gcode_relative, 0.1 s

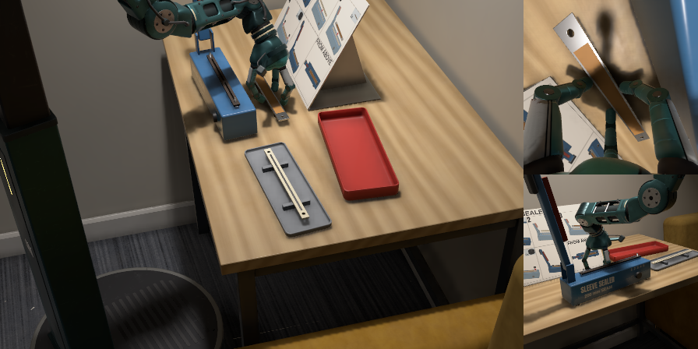R 495 -11 26, 0 0 -100, -27 96 0, 52, tips 0 -39 152, 21 12 153, -34 20 153. Base. Camera -358 -1425 1056, 39 69 -61, 85 -53 -5

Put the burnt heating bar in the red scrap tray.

G91 G1 X-0.1 Y-0.1 Z4.8 A0.0 B0.0 C0.0 S52.3
